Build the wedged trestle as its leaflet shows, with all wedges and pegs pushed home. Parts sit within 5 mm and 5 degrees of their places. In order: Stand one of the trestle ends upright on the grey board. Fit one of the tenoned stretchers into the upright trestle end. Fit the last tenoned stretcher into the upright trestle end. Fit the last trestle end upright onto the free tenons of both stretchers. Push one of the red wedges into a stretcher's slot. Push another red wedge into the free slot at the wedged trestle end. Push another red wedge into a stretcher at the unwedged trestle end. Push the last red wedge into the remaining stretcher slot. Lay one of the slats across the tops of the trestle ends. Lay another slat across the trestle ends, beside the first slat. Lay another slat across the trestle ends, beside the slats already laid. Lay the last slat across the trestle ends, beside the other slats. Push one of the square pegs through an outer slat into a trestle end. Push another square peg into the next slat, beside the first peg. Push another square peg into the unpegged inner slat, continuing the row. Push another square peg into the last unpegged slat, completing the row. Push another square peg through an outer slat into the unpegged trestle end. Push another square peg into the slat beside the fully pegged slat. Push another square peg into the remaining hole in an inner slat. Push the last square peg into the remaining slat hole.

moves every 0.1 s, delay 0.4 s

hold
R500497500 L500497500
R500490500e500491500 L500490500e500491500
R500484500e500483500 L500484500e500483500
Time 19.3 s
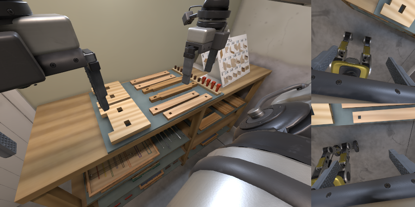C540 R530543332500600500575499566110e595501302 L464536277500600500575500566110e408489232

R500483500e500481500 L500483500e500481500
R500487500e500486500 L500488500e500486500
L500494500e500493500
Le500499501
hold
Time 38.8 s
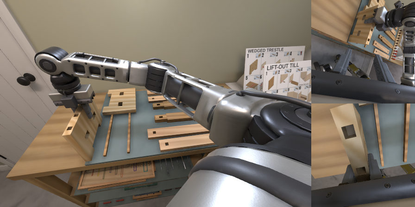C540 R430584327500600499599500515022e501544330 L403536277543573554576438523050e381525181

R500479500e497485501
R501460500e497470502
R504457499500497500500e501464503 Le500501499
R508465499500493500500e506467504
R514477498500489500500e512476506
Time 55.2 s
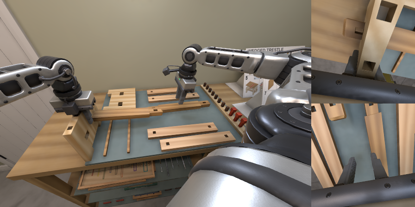C540 R526589359491600501483498599033e591533318 L431588323499600500599501515022e412528254

R515525517
R505511506
hold
hold
R500506500
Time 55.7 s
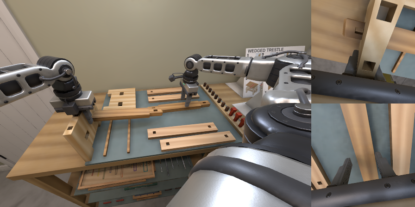C540 R538604372500600500483500599054e588535321 L431588323498600500599502515022e411528254

R500512500500501500500
R500515499
R500514499
R500510500
R500505500
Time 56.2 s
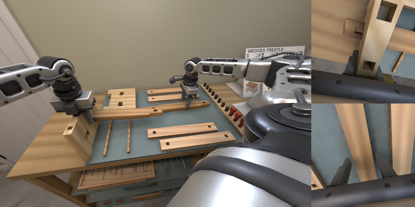C540 R538606373500600500483500599054e587536322 L431588323498600501599502515022e412528254

hold
hold
R500500500500500499479
hold
hold
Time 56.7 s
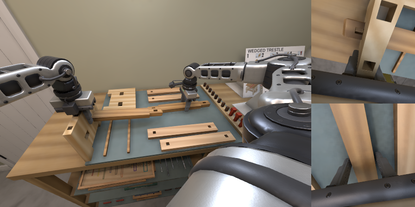C540 R538612373500600500484500599054e587537322 L430588323498600501599502515022e412528254

hold
R500498500
R500491500
R498480499500500501500
R491468493500502503500
R483460485500504504500
R475461476500504505500
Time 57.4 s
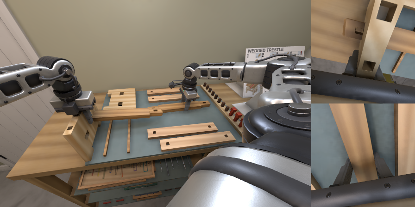C540 R538610372501600500484500599045e587537322 L431588323498600501599502515022e411528254

R470469469500504506500
R469479464500503504500
R468486461
R467492459
R467496459499499500500
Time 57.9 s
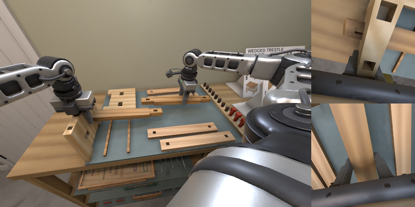C540 R530594365495600501489498599045e589534320 L430588323498600501599502515022e411528254

R468499458499498499500
R468500459499498498500e477507519
R467503460499498497500e470508522
R465506461499497497500e462509524
R463511465499497498500e456511523
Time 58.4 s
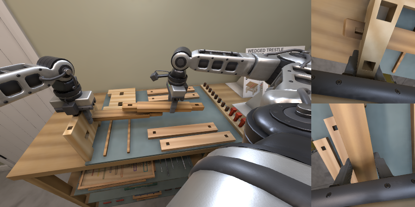C540 R511588340493600502490498599045e585535324 L430588323498600501599502515022e411528254

R464513472500498498500
R476509484
R490504494
hold
R500500500
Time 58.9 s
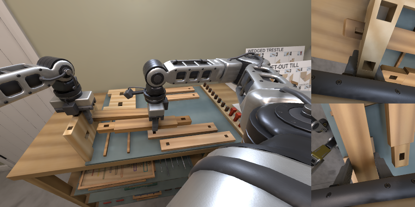C540 R494592322498600501486499599045e568539334 L430588323498600501599502515022e412528254

hold
hold
R496499500499499501500
R493500500
R490500499
R487499498
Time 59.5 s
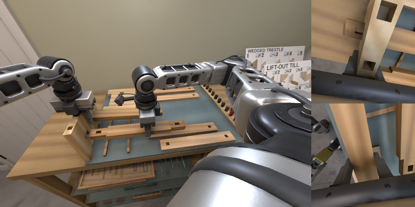C540 R489594319499600501486499599045e560542337 L430588323498600501599502515022e411528254

R481498497
R476499496
R474499496
R475499496
R480499497
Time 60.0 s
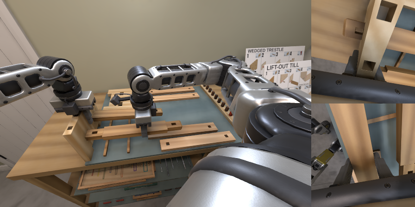C540 R485594319498600500485500599045e556543338 L430588323498600501599502515022e411528254

R487499498
R494499499
R498499500
hold
hold
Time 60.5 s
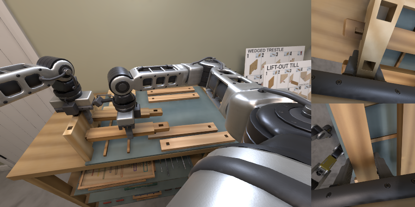C540 R472594317498600500485500599045e541545340 L431588323498600501599502515022e411528254

R499502499500500503500
R499505499500501504510
R499504499500501503500
hold
hold
R500498500
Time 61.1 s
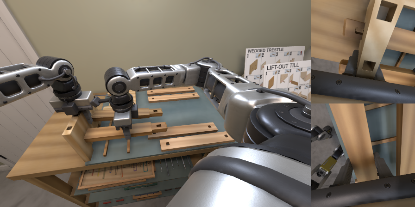C540 R471594317497600500485500599045e541545340 L430588323498600501599502514022e411528254

R500488500
R500478501499501501500
R500477506495506504500
R499480512491511506500
R498486516489513507500
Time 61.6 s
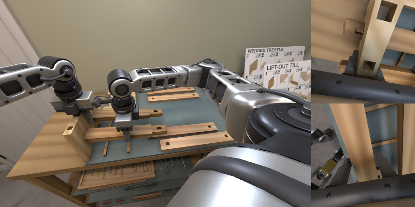C540 R471594316495600500486499599055e542545340 L430588323497600501599503515022e412527254

R498491518489514507500e520498497
R499495520489514507500e521497497
R498496522489513508508
R498496523489513508500
R498497523489514508511
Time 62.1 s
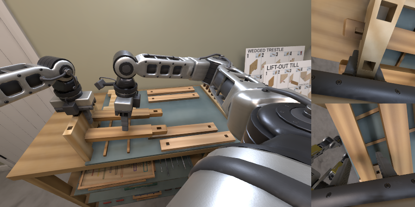C540 R470584322484598488502512599055e550543339 L430588323497600501599503515022e412527254

R499499523490514507500
R499499524490513507509
R498500524489513508500
R498500524489514508509
R499500523490514507500
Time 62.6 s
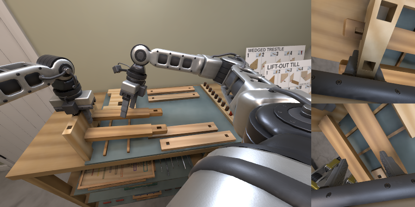C540 R470581334466590475523534591072e560542337 L430587323497600501599503515022e412527254

R499501523490513507509
R499501524490513508500
R499501524489513508508
R499500524489514507500
R498500524490514507500
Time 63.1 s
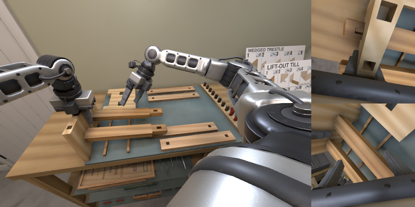C540 R469581347447579469538555574099e564545335 L430587323497600501599503515022e412527254

R498500525490513508500
R499501525489513508500
R499502524489513507500
R498502524490514507500
R498503523490514507500
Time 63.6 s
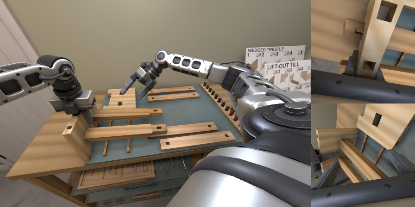C540 R468581360429563470545574550107e565548334 L430587323497600501599503515022e412527254

R498505522489513508500
R496509519489513508500
R495513515490513507500
R497511509494508504500e499504498
R498506503e498499500
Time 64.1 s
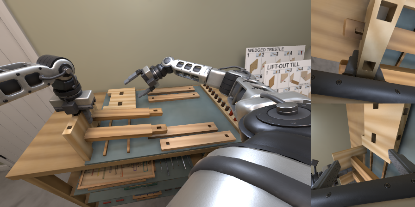C540 R468583373414547478542588522107e564553333 L430587323497600501599503515022e412527254

hold
hold
hold
R500518498
R499533497501500499500
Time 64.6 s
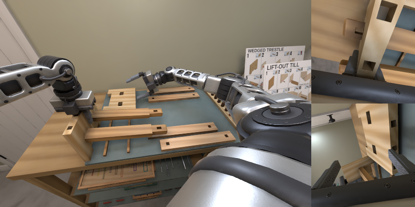C540 R466588379408537486536593505107e563556333 L430588323497600501599503515022e412527254

R498527498
R497511499
R498503500
R498501500
R496501499
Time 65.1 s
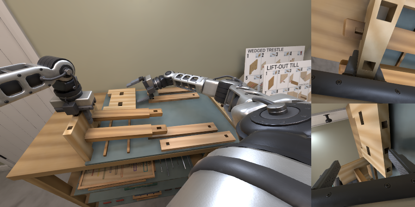C540 R466595378408538486537593506107e562559332 L430588323497600501599503515022e412527254

R493501499
R492501498500500500503
R492500498
R494500499
R496499499
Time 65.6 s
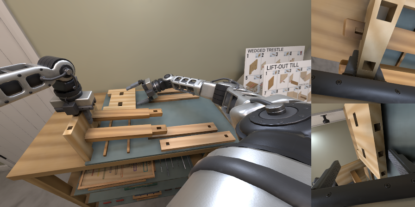C540 R464598378409538487538592506107e560561332 L430588323497600501599503515022e412527254

R498497500
R498494500500500501494
R497487500
R496481500500500500468
R492475499500500497500
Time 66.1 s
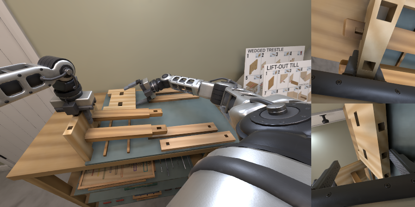C540 R462598377409539487538592506110e559560332 L430588323497600501599503515022e412527254

R487471498501500493484
R484475497502500488500
R484483497502500484485
R484487497503500482500
R483489498503500481491
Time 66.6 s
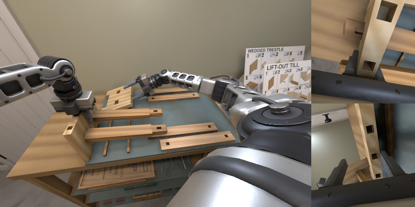C540 R459588377410541487541591506061e559555334 L430588323497600501599503515022e412527254

R482489498503500481500
R480490497503500481500e464476507
R475496496502500482500e455478505
R471505496502500482497
R469513496503500481500
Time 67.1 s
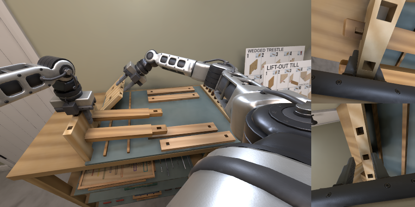C540 R450580376427568489567573510036e547544340 L430588323497600501599503515022e412527254

R471516496503500481494
R477514496503500482500
R484509497503500483482
R492503499502500489500 L500497500
R498501499 L500494500500500497500
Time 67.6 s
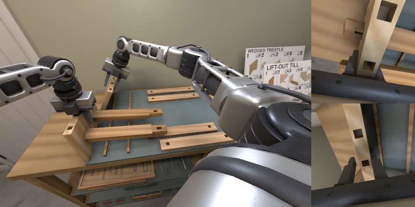C540 R436581374456590493589545513028e518535338 L430588323497600501599503515022e412527254

R505491501 L501490500501500495500
R511477502 L502488501501499494500
R520463502 L501488500501499494500
R529458500 L501487499502500494500
R537460499501500499500e543481512 L502490499502500495500
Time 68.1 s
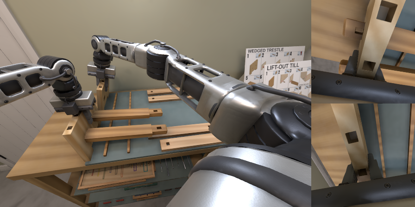C540 R430583373475597496596526514022e502532332 L430588323498600500599502515022e412527254

R541464495501500498500e541482511
R543468492500500497500e542485507 L501498500500500498500
R544470491500500496500e539487504
R546473489500500495500e538489502 L501498499500500497500
R547477486501500495500e540491500
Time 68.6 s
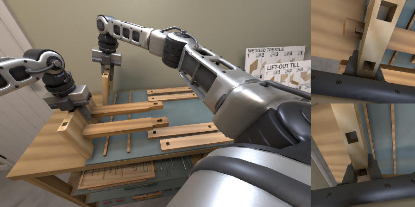C540 R445564373476597497596524514022e521523338 L431583323506600502599494516022e409526252

R548482483501499494500
R549487480501499493500
R549491478501500493500
R549495476501500492500
R549499475500500492500
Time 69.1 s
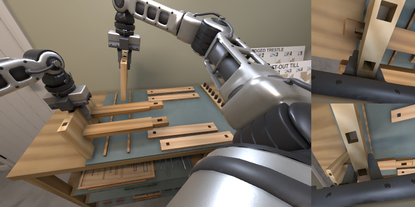C540 R467551368484599498598516514022e538518339 L431583323507600502599493515022e410527252

R548502475501500492500
R546509474501500493500
R542516472500500494500e537511486
R535525471e536513484
R528533471
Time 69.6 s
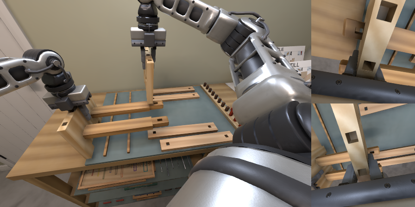C540 R493548357498600500599502515022e559519336 L431583323507600502599493516022e410527252

R521538471500500501500
R514540471499500503500
R503540470499500504500
R495536471499500504500 L500497500
R493521481
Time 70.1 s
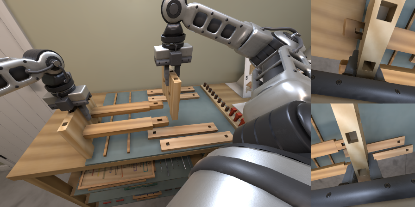C540 R515561341506600502599494515022e581528326 L431583323507600502599493516022e410527252

R496507493
hold
hold
hold
hold
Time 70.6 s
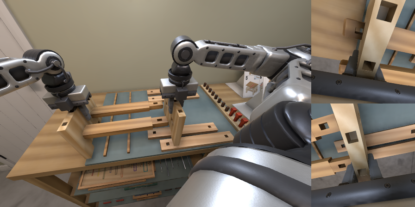C540 R515578328500600500599500515022e586531323 L430583323506600502599493516022e410527252

hold
L501497499
L502497499
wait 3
R498496499501500500500
R496494500501500499500
R495493500501501499500
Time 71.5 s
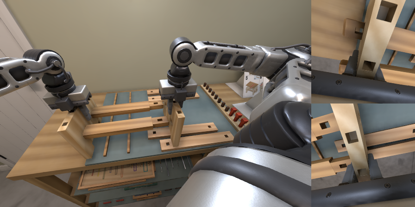C540 R515579328500600500599500515022e586531323 L431583323506600502599493516022e410527252

R495494500501501499500
R496496500
R496498500
R494499499500499500500
R492499498500498500500
R490499498501498500500
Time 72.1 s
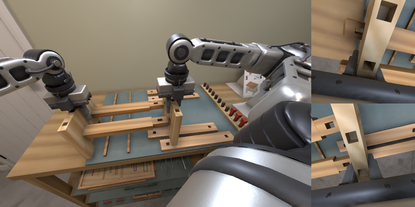C540 R513576328502600501599498514022e584530325 L431583323506600502599493516022e410527252

R490499498
R493499498
hold
hold
hold
